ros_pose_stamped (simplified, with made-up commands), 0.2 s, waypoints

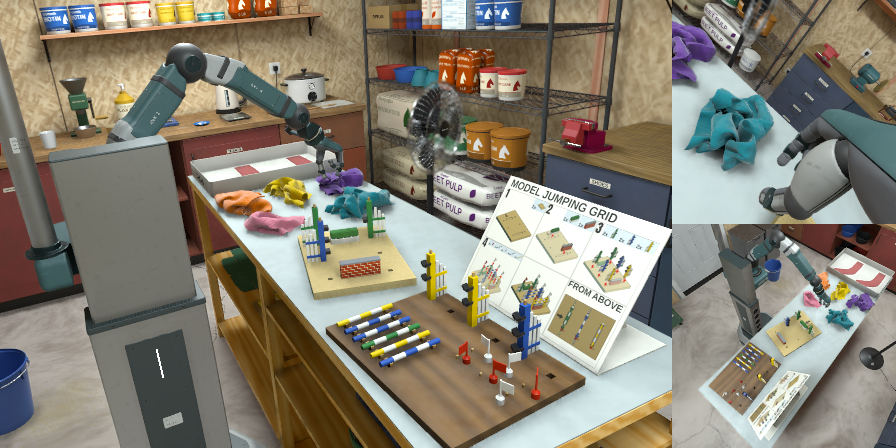R 181 -642 184, 6 1 -100, 7 -100 0, 19, tips 15 23 124, 15 70 125, 7 43 74. Base. Camera -1357 46 684, 85 -38 -37, -44 -90 -7
pose: {position: {x: 0.1808, y: -0.6425, z: 0.1836}, orientation: {x: -0.999, y: -0.036, z: -0.031, w: 0.002}}
gripper: {position: 0.0186}
thumb: {thumb_x: 0.0152, thumb_y: 0.0230, thumb_z: 0.1240}
index: {index_x: 0.0154, index_y: 0.0699, index_z: 0.1254}
middle: {middle_x: 0.0067, middle_y: 0.0432, middle_z: 0.0736}
base: {forward: 0.0000, left: 0.0000, turn_left: 0.000}

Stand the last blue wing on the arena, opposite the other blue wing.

pose: {position: {x: 0.1806, y: -0.6425, z: 0.1837}, orientation: {x: -0.999, y: -0.037, z: -0.032, w: 0.002}}
thumb: {thumb_x: 0.0153, thumb_y: 0.0228, thumb_z: 0.1240}
index: {index_x: 0.0153, index_y: 0.0698, index_z: 0.1254}
middle: {middle_x: 0.0066, middle_y: 0.0433, middle_z: 0.0728}
base: {forward: -0.0494, left: 0.0000, turn_left: 0.001}
